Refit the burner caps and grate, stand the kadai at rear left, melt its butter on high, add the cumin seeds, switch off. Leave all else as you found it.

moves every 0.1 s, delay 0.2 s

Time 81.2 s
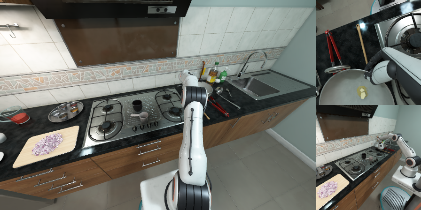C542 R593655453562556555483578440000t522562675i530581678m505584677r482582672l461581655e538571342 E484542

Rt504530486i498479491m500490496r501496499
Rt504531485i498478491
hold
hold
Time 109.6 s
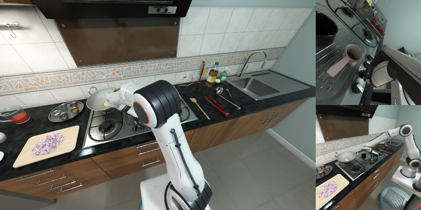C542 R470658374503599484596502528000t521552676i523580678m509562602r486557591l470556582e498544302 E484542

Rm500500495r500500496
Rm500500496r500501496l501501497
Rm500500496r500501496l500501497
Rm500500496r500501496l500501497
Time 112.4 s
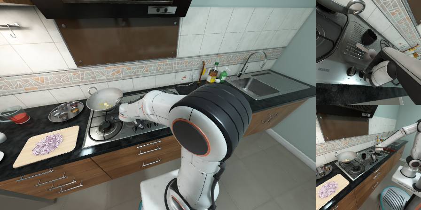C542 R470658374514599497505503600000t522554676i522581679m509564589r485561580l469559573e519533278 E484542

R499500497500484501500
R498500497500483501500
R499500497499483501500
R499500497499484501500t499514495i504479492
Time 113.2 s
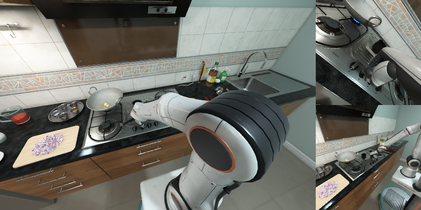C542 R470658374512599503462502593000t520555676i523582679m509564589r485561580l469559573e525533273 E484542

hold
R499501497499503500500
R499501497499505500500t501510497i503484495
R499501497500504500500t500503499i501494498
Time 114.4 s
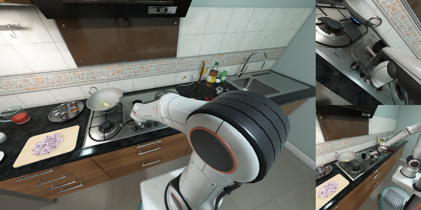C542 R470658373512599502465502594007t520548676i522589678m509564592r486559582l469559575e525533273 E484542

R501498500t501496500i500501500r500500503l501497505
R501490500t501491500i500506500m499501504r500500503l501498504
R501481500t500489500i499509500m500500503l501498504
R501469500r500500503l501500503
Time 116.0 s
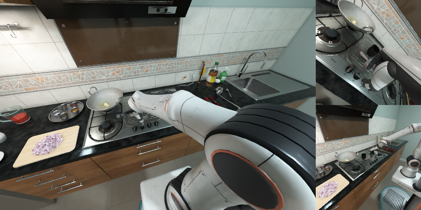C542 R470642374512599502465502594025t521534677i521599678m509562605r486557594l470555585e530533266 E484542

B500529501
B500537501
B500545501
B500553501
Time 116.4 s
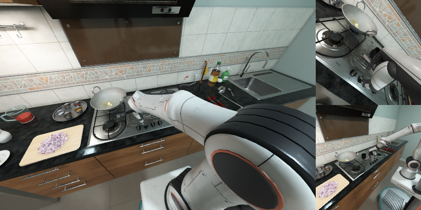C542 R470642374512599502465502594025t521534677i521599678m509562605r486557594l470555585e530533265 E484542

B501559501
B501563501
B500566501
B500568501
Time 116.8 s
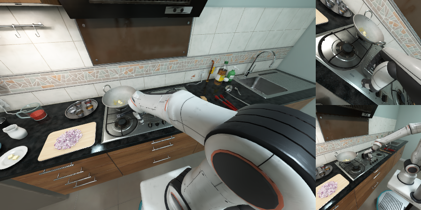C542 R470642374512599502465502594025t521534677i521599678m509562605r486557594l470555585e530533265 E484542

B500568501
R500499500 B500567501
B500565501
B500561501
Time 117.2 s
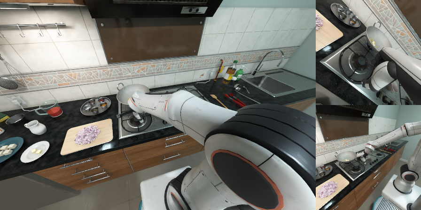C542 R470642374512599502465502594025t521534677i521599678m509562605r486557594l470555585e530533266 E484542

B500555501
B500549501
B500542501
B500533501
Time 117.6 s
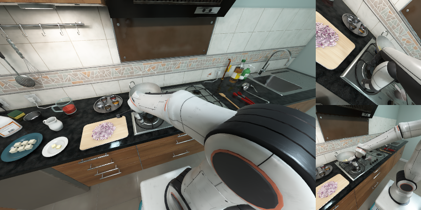C542 R470642374512599502465502594025t521534677i521599678m509562605r486557594l470555585e533533266 E484542

B500523501
B500513500
hold
hold
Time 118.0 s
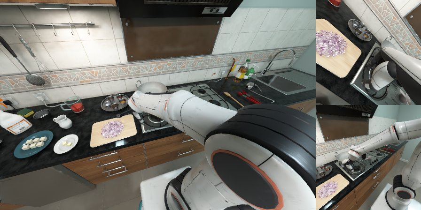C542 R471642374512599502465502594025t521534677i521599678m509562605r486557594l470555585e531533266 E484542

R501490500t501499500i500501500 B500500500
R499482501500501500500t501493500i500507500
R491480506501505502500t500488500i500512500
R484485514502511504500t500484500i500516500
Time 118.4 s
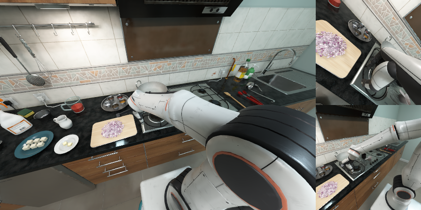C542 R470637374512599502467502594032t522530677i522603678m509562605r486557594l470555585e531533265 E484542

R479494519503514506500
R476501521503516507500
R476504521503516507500i500501500
R475504521504516507500
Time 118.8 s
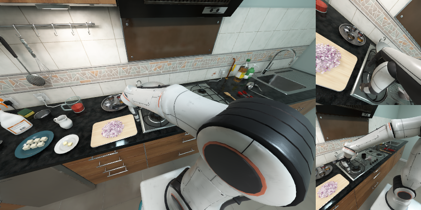C542 R460635383503600504488496599052t522516677i521617678m509562605r486557594l470555585e526532271 E484542

R475504521504516506500
R475504521504517506500
R475505521504517507500
R476505520505516507500
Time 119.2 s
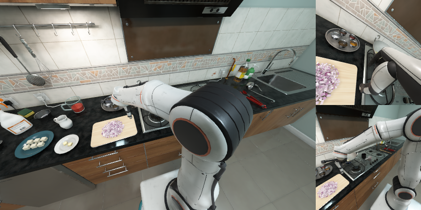C542 R448637393495600509514492599052t521516677i521617678m509562605r486557594l470555585e516534282 E484542

R476504519505516507500
R475504520504516507500
R475504520504516507500
R476504520504516507500
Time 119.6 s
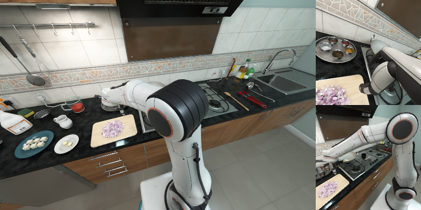C542 R438639401489598515535489593052t521516677i521617678m509562605r486557594l470555585e505538292 E484542

R475504520504516507500
R476504519503516507500
R475504519504516507500
R475504519504516507500
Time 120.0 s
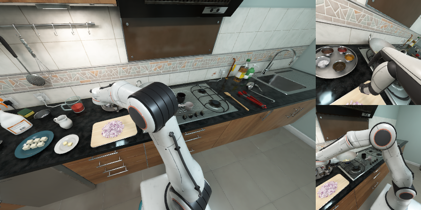C542 R427641410484596523558490581052t521516677i521617678m509562605r486557594l470555585e493546301 E484542

R475504519504516507500
R475504520504516507500
R475504520504516507500
R475504520504515507500
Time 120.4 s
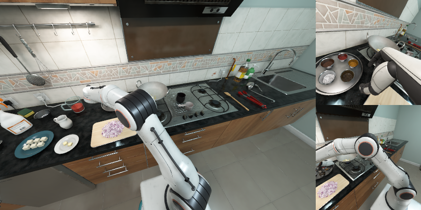C542 R414643421481592534579494560052t521516677i521617678m509562605r486557594l470555585e480558309 E484542

R477505518503514507500
R479506516503513506500
R486509511503509504500
R493512505502504503500
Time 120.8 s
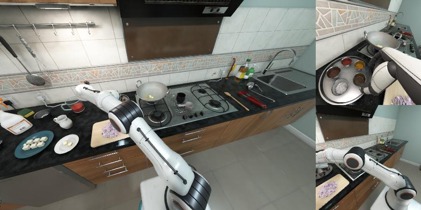C542 R405645429482589541590499544052t521516677i521617678m509562605r486557594l470555585e468578318 E484542

R499508502
R501502500
hold
hold
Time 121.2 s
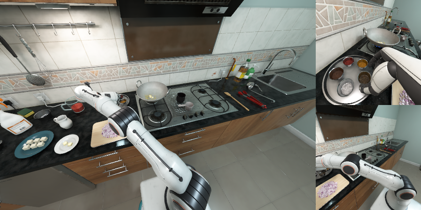C542 R403649430481588543592500540052t521516677i521617678m509562605r486557594l470555585e466583319 E484542

hold
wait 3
R501505501
R501512503
R501518504
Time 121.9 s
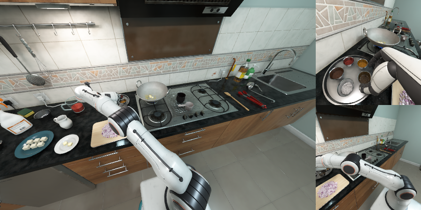C542 R403650431481588543591500540052t521516677i521617678m509562605r486557594l470555585e465583320 E484542

R501518503
R502517501
R502516499
R501512499
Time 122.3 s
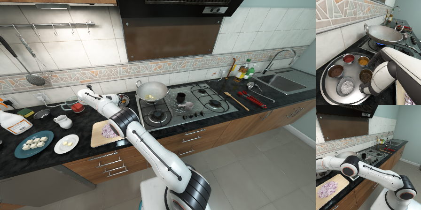C542 R403658432481588543592500540052t521516677i521617678m509562605r486557594l470555585e465587321 E484542

R501508499
R502504499
hold
hold
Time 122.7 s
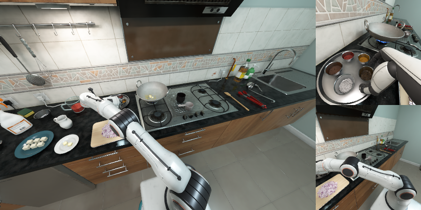C542 R403662432481588543592500540052t521516677i521617678m509562605r486557594l470555585e464588321 E484542

Rt500503500i500497500
Rt500509500i500492500
Rt500512500i500488500
Rt500511500i500488500
Rt500510500i500490500
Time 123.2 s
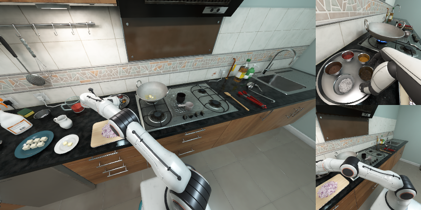C542 R403662432481588543591500540043t522522677i521611678m509562605r486557594l470555585e464588321 E484542

Rt500501499i500498499r500500499
Rt500505499i501494499m500500496r500500496l500501497
Rt501510498i502489498l501500496
Rm500500495r500500496l501501496
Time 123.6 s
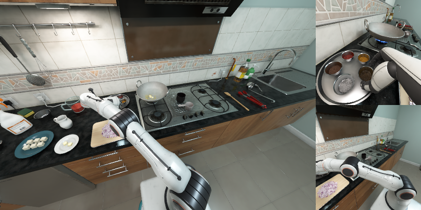C542 R403662432481588543591500540036t521526677i521605678m509562605r486557593l470555584e464588321 E484542

Rt501514498i501488498m500500495r500500496l501501496
Rt501513498r500500496
Ri501487498m500500496r500501496l500501497
Rm500500496r500501496l500501497
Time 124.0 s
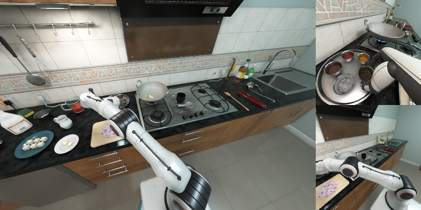C542 R403663432481588543591500540035t521527676i522604678m509562598r486557587l470557579e464588321 E484542

hold
Rm500500496r499501496l500501497
R501495500
R501489500m500501497r499502498l500501498
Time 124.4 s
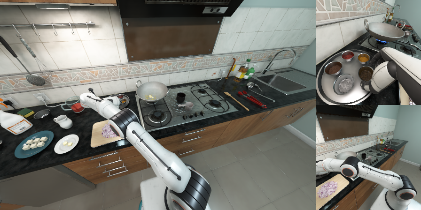C542 R403662432481588543591500540035t522527676i522604678m509562594r486558583l470558575e464588321 E484542

R501484499
R502481499m500502498r500502499l500501499
R503477500500499500500
R505473501500497500500
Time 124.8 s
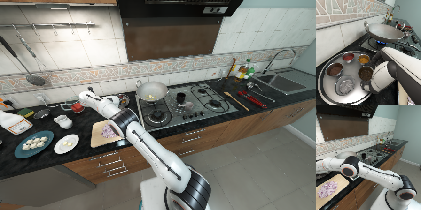C542 R403657432481588543591500540035t522527676i522604678m509564590r486560580l469559573e465586321 E484542

R509474502500492500500
R515480504500486500500
R520484506500483500500
R521486506500482500500
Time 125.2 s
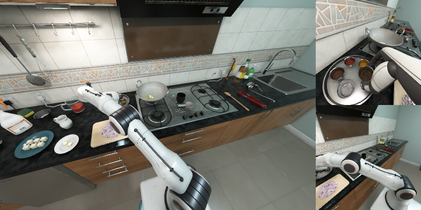C542 R406647433476588541586500551036t522527676i522604678m509564589r486561580l469560572e471574319 E484542

R521486506499481501500
R520486505499481501500
R520486506500482500500
R520486506500482500500
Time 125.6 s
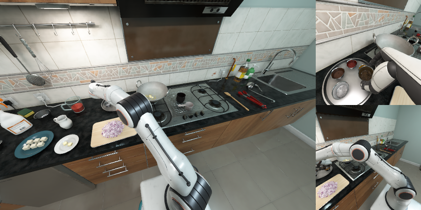C542 R413642435467588533571500571036t522527676i522604678m509564589r486561580l469560572e484559315 E484542

R520486507500482501500
R520486507500482501500
R519487506500481501500
R519486506500482501500
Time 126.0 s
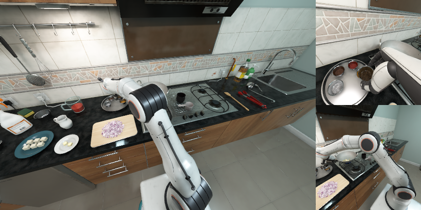C542 R420637438459588523549500587036t522527676i522604678m509564589r486561580l469560572e495551313 E484542

R518487506500483500500
R516488506499484500500
R515488506499485501500
R515488506500486501500
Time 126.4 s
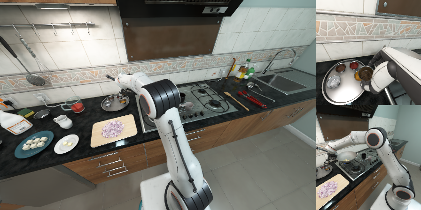C542 R428632440455589510522500598036t522527676i522604678m509564589r486561580l469560572e502549314 E484542

R515489505500486501500
R514488505500485501500
R515488506500484501500
R516487506500483502500
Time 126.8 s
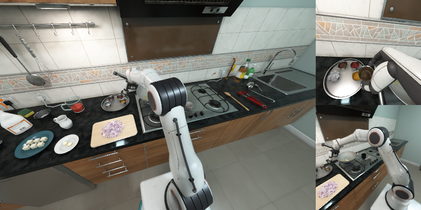C542 R434628442454589501503500600036t522527676i522604678m509564589r486561580l469560572e507549316 E484542

R515488505499484502500
R512490504499486501500
R508493503500491501500
R505496501500495501500
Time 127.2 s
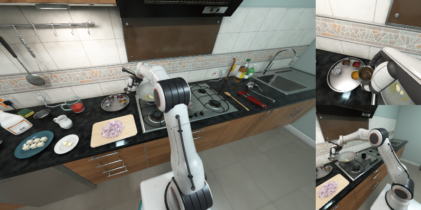C542 R440623444454589490480500598036t522527676i522604678m509564589r486561580l469560572e511552322 E484542

R502497499
hold
hold
hold
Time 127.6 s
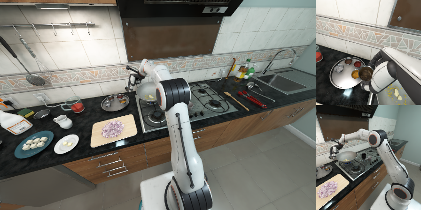C542 R441622444455588487473500596036t522527676i522604678m509564589r486561580l469560572e511553323 E484542

hold
hold
R500500499
hold
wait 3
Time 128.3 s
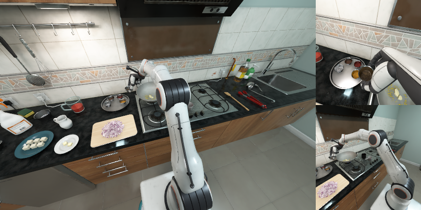C542 R441622444455588487473500596036t522527676i522604678m509564589r486561580l469560572e511553324 E484542

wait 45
Rt502512498
hold
hold
hold
hold
hold
hold
hold
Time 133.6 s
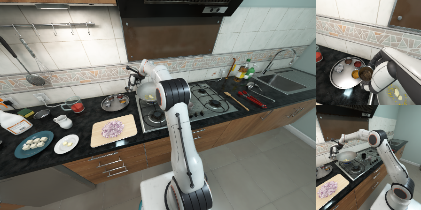C542 R441622444455588487473500596036t523527676i522604678m509564589r486561580l469560572e511553324 E484542

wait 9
Rt500512498
hold
hold
hold
hold
hold
